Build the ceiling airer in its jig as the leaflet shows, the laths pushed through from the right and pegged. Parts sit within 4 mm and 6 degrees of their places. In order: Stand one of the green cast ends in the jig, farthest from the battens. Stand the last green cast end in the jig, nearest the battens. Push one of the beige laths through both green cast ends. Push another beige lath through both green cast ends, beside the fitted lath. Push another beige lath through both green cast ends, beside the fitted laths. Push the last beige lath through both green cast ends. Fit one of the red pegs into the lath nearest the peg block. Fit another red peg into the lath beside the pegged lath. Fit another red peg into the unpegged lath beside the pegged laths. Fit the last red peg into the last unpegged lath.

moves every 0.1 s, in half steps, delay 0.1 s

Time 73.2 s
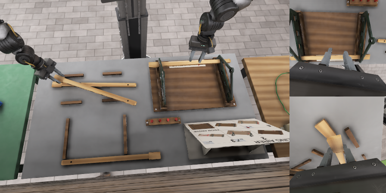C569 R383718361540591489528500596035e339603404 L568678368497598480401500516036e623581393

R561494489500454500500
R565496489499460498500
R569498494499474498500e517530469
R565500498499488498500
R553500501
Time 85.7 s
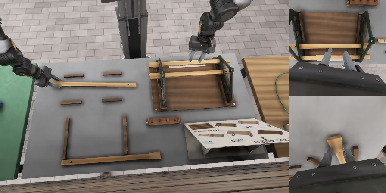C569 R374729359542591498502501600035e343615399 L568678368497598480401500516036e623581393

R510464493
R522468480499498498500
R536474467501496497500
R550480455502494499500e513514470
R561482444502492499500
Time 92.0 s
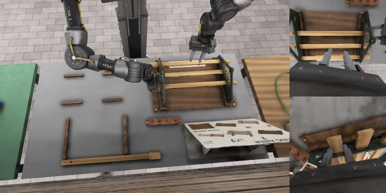C569 R525716348542591503493500600035e434649353 L568678368497598480401500516036e623581392

R500502500
R500502500500500500500
R500502500
hold
hold
R489482500
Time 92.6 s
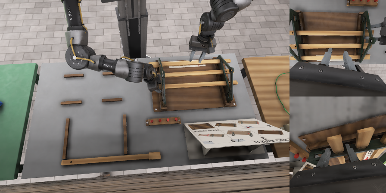C569 R525716348542591503494500600048e435649353 L568678368497598480401500516036e623581392

R480462500
R475438498
R478424499e481446465
R484410498e488414451
R493406499e496402450
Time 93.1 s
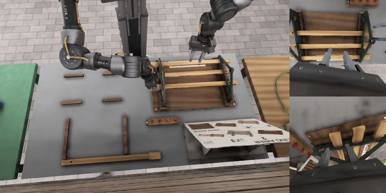C569 R521705348542591502494500600048e431644349 L568678368497598480401500516036e623581393

R498422501e503416462
R501444502e503436472
R500474500e503464486
R500492500
hold
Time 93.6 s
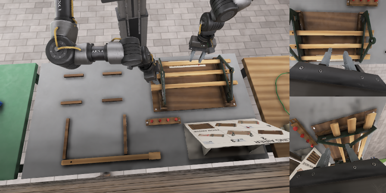C569 R520688348542591502494500600048e431625340 L568678368497598480401500516036e623581393

hold
hold
B504500505
B515500518
B530501536
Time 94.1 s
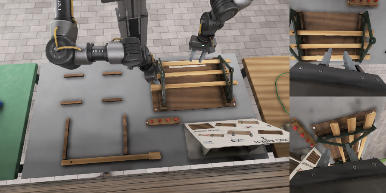C569 R521688348542591503493500600048e432625340 L569678368497598479401500515036e623581393

R506506493 L506506493 B543502552
B551503559
R508506494 L509508496 B552503560
B545502552
L497498508 B534501540
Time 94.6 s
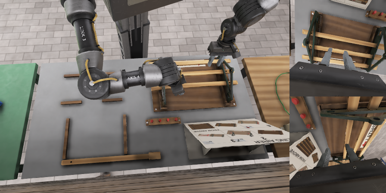C569 R551688332540591512473499596048e461625311 L595679362501598480400500495036e641581397

B519500522
L490496507
R490498502 L490498502
hold
hold
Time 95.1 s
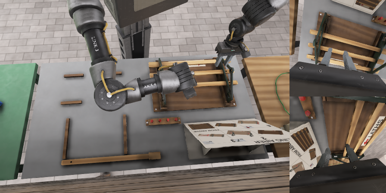C569 R559688330540591513468500595048e475625300 L600678362502598479401500490036e647581400

hold
hold
hold
hold
hold
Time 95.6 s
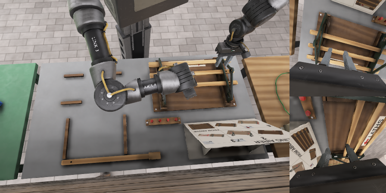C569 R559688330540591513468500595048e475625300 L601679362502598479401500490036e647581400

hold
hold
R502508499 L502508499
R500522500e500520500 L500522500e500520500
R498538501e500538500 L498538501e500538500
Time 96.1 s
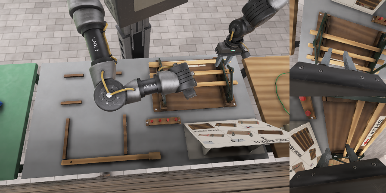C569 R559688330540591513468500595048e475625300 L601679362502598479401500490036e647582400

R498550501e500550500 L498550501e500548500
R502552499e500548500 L500552500e500548500
R500546500e500544500 L500546500e500544500
R500530500e499532498 L500532500e501532502
hold
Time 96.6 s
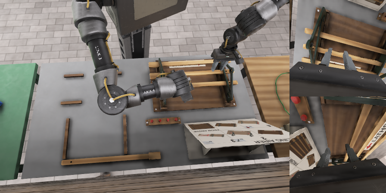C569 R559700330540591514468500595048e475636300 L601691362502598479401500490036e647593400

hold
hold
hold
R500504500
L500502500
R492506486497490499500 L493498499500490500500
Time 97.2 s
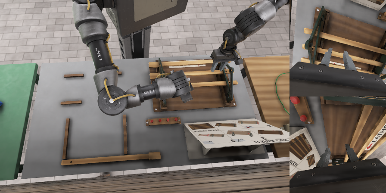C569 R559700330540591513468500595048e475638300 L601691362502598479401500490036e647594400

R480510469496478500500 L483494496500476500500
R467514449493462499500 L473492492500458500500
R460516437490448498500 L466490491501442502500
R459516435488438497500 L466488491501434502500
R462516438486436497500 L469488494501430502500e441470438
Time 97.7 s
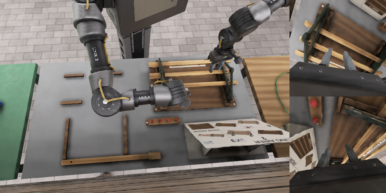C569 R554703321537591518447504584048e469636298 L596690361507598481407499464036e641592391

R467514442486436497500 L472490497500430500500
R469514448486436497500 L475492498500430500500
R469514448485434496500 L474492496501430502500
R468514451485434496500 L476492495501430502500
R469512452486436497500 L477492497501430502500
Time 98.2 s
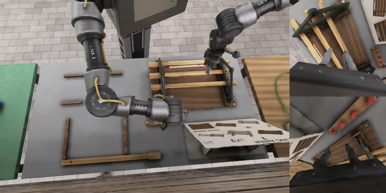C569 R545706307527593525410514541048e468630295 L589687360516598488444498417036e628586378

R470512454484436498500 L475494498500430500500
R471512454484436498500e525464498 L475494498500432500500e465488474
R471514452486434497500 L473492498501430502500e465484480
R470514450486436497500 L475492498501430502500e465472485
R470514450486436497500 L475494498501430502500e466474486
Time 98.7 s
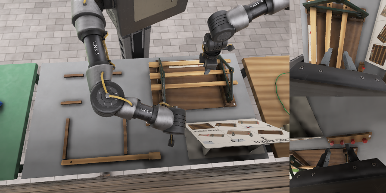C569 R538709295514596525403519485048e473621295 L583684359519598499501498400036e618583371

R472512451485434496500 L474492496500432500500
R472512451485434496500 L472492497501432502500
R472512449486436497500 L471492497501432502500
R471514447486436497500 L471492497501430502500
R470514445486436497500 L470492496500430500500
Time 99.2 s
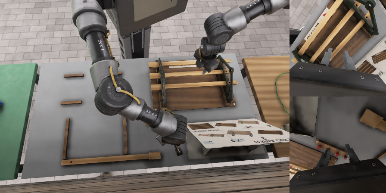C569 R530712282505598519427516433048e479616296 L576682358515598510558499419036e613580369

R468514442486436497500 L467490494500430500500e494502496
R467514438484436498500 L463490494501432502500e492500497
R465516433485436496500 L460488493499434503500e495502498
R463516429485438496500e490510498 L465490493501446502500
R463518429486442497500e493520499 L472492495500460500500
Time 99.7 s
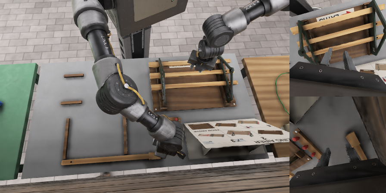C569 R522715267500600508475507404048e481614296 L567679356506598516594500466036e611581368

R469524444490458498500e496532502 L483496496500478500500
R483528466496476500500e508536508 L493500499
R492524486498490501500e508530508
hold
hold
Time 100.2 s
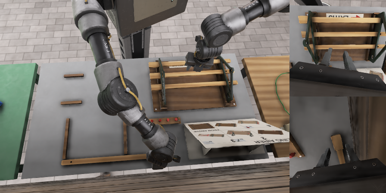C569 R516720255500600501506501400048e481621297 L563678356503598518599500484036e610582367

L500502500
R498502501 L500502500500498500500
L500502500
hold
R502508499
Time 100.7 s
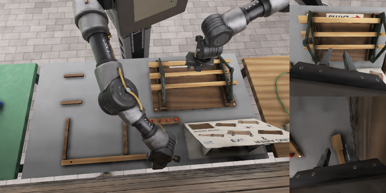C569 R516720255500600501506501400048e481622297 L563678356503598517599500484036e611582367

R501520502
R501534502
R500540500
R500540500
R501536502
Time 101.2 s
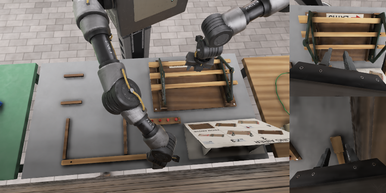C569 R516726255500600501506501400048e483626299 L563678356503598517599500484036e611582367

R501528502
hold
hold
R499502498497500499460
R500502500499500498460
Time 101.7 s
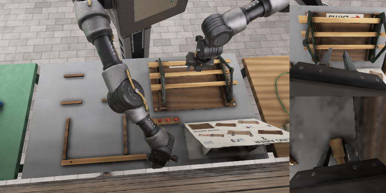C569 R516731255500600501506501400048e486631301 L563678356503598517599500484036e611582367

R500502500500500500460
R502500499500500500490
R500500500500500500490
R500500500500500500490
hold
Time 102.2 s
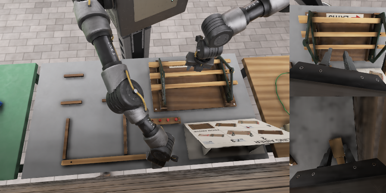C569 R516731255500600500506500400035e485631301 L563678356503598517599500484036e611582367

hold
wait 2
R501488502
R498472501
R491460499500504500500
R481460506501506502500
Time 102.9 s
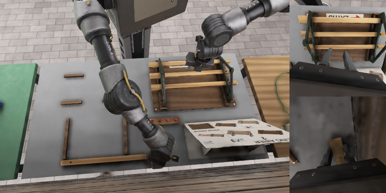C569 R516727255501600500506500400035e483628299 L563678356503598518599500484036e611582367

R463462509501514502500
R443468514501524502500
R419474519500536500500
R405478523500544500500
R401480527502552499500
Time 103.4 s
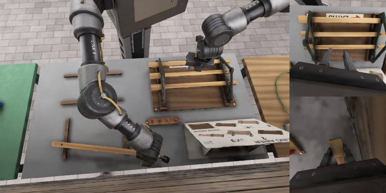C569 R503719258501600499485500401035e465619293 L564678356503598518599500484036e611582367

R403478528503556501500
R415478530501556502500
R419478530501556502500
R422480531501558502500
R426482530501558502500
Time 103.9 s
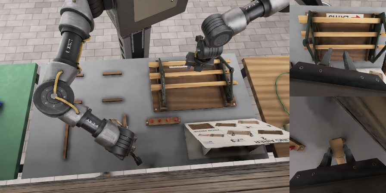C569 R480713265501600499440500420035e436615293 L563678356503598518599500484036e611582367

R430484530503556501500
R432484529503556501500
R433482531503556501500
R435482532501556502500
R436482534501556502500
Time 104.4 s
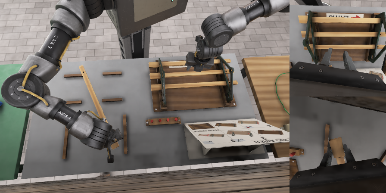C569 R463708272501600499408500460035e416614298 L563678356503598518599500484036e611582367

R436484534501558502500
R441484534503556501500e444488531
R439484535503558501500e444486533
R441484536502556499500
R440484539502556499500
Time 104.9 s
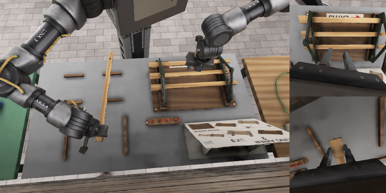C569 R447704281500600499401500510035e400612306 L563678355503598517599500484036e611581367

R439482541502556499500
R439482541503558501500
R440482543501558502500
R439482546503556501500
R438482548502556499500
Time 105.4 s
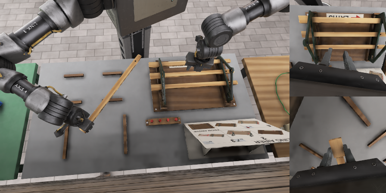C569 R432699291499600499418500558035e385610318 L563678356503598518599500484036e611581367

R439480550502556499500
R438482553500556500500
R440486552502552499500
R443498550502546499500
R451512547502538499500
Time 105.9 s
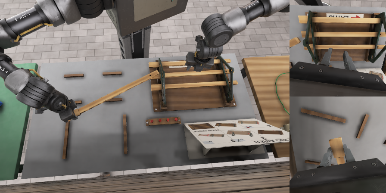C569 R416695304499600499455500589035e371608335 L563678356503598518599500484036e611581367

R452538546502534499500
R454558544502532499500e477504549
R456572545502528499500e481506543
R460574543500524500500
R467564536499520498500
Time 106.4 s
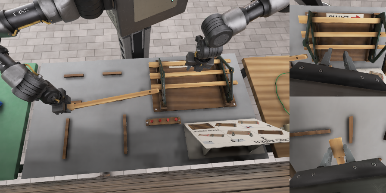C569 R404707315499600501482499598035e364609347 L563678356503598518599500484036e611582367

R474552531499516498500
R491536524499510498500
R505524517500506500500
R519514509
R523506503
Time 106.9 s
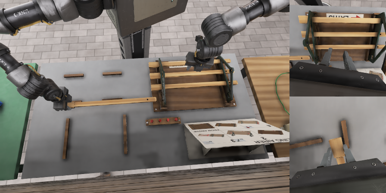C569 R401717321499600500493500600035e363609350 L563678356503598517599500484036e611582367

R518500501
hold
hold
R500502500498500496500
R502502499
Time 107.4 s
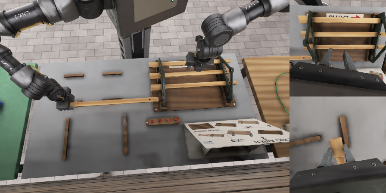C569 R404717321499600500493500600035e364610347 L563678356503598517599500484036e611582367

hold
hold
hold
R513498499
R526494500
R537494499
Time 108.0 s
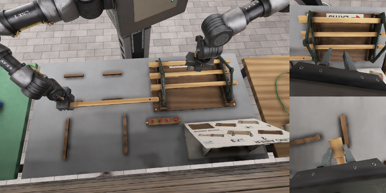C569 R404717321500600500493500600035e364609347 L563678356503598517599500484036e611582367

R542498502502500499500
R549500503
R556502504
R565502505
R577502506e547508428
